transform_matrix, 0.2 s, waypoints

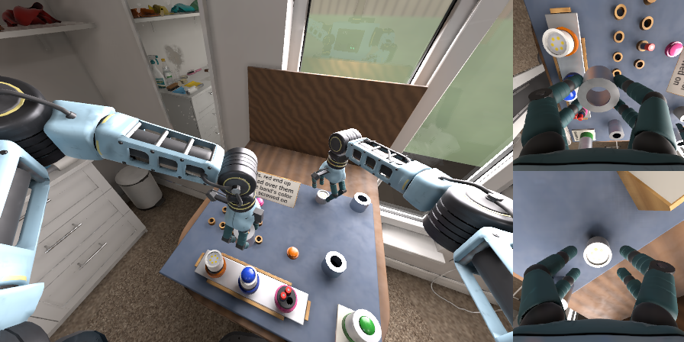R 609 -190 68, 0 0 -100, 82 57 0, 57, tips 19 -36 131, 19 37 131, -19 37 131, -19 -37 131. L 362 72 152, 1 0 -100, 95 -31 1, 40, tips 19 27 131, 19 -28 131, -19 -27 130, -19 27 131. Base. Camera 136 11 596, 71 9 -69, 13 -99 0
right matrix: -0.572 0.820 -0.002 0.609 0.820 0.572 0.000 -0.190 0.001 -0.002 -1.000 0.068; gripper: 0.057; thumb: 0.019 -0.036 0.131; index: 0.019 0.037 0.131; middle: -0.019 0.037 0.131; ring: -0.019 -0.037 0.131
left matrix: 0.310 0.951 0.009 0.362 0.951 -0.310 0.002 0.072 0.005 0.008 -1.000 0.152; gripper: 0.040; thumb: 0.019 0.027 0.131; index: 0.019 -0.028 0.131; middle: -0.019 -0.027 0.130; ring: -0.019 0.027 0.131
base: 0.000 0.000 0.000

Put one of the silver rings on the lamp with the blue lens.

right matrix: -0.572 0.821 0.000 0.609 0.821 0.572 -0.001 -0.190 -0.001 0.000 -1.000 0.068; thumb: 0.019 -0.037 0.130; ring: -0.019 -0.036 0.131
left matrix: -0.134 0.991 0.000 0.299 0.991 0.134 0.003 0.055 0.003 0.000 -1.000 0.153; gripper: 0.025; thumb: 0.019 0.017 0.128; index: 0.019 -0.011 0.126; middle: -0.019 -0.011 0.126; ring: -0.019 0.012 0.127
